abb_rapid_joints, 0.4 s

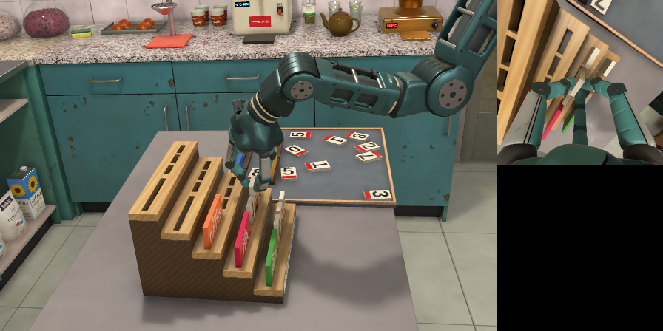R joints -32 20 89 -22 -68 -162, 522 204 128, 11 -12 -99, -97 -21 -9, 8, tips 0 -15 153, 9 5 151, -9 5 151. Torso joints 833. Base. Camera 179 1066 644, 34 -82 -46, -93 -35 -6
MoveAbsJ [-32.0,20.1,88.5,-21.7,-68.3,-161.9], vmax, fine, tool0;
g_MoveTo 7.9;
Set_thumb [0.0,-15.2,153.1];
Set_index [9.3,5.4,150.6];
Set_middle [-9.4,5.4,150.5];
Set_torso [833.5];
Set_base [0.0,0.0,0.0];

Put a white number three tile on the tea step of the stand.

MoveAbsJ [-32.0,20.0,86.7,-22.0,-66.6,-161.1], vmax, fine, tool0;
g_MoveTo 0.0;
Set_thumb [0.0,-3.7,147.8];
Set_index [1.7,0.6,146.1];
Set_middle [-1.8,0.6,146.0];
Set_base [0.1,0.0,0.0];
